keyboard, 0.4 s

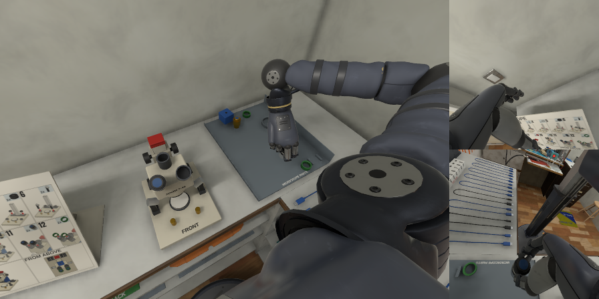R 189 469 392, 21 96 19, 6 18 -98, 28, tips 15 25 124, 23 67 125, 5 67 125, -10 42 56, -22 42 51. L -475 202 176, 0 100 0, 65 0 -76, 96, tips 15 12 123, 21 -106 124, 4 -106 125, -13 -107 122, -28 -104 102. Base. Head -40 50. Camera 645, 0 77 64, 100 0 0

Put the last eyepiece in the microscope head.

R> a69 r42 s44 i6 q4 j1 x15
